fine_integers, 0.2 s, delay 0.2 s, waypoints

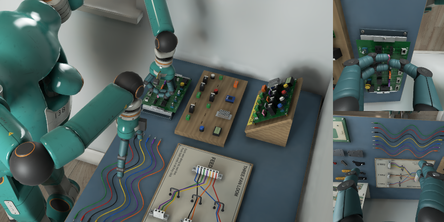R 401 -179 261, 0 0 -100, 0 100 0, 126, tips 0 -75 146, 12 74 147, -12 74 147. L 368 308 55, -7 1 -100, -99 9 7, 0, tips 0 9 130, 12 -8 130, -12 -7 131. Base. Camera 691 -1154 1357, -14 72 -68, 97 24 5
40062,-17940,26119,10,-31409,-19,12610,0,-7488,14559,1151,7362,14674,-1151,7362,14674,36772,30796,5547,20853,-22903,-833,0,0,873,12951,1151,-788,13049,-1152,-731,13072,0,0,0

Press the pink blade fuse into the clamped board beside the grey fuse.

40091,-17908,26061,13,-31406,-20,12610,0,-7487,14560,1152,7360,14675,-1152,7360,14675,35935,30014,5024,20808,-22929,-751,0,0,307,12617,1152,-373,12828,-1152,-322,12836,44,-49,1
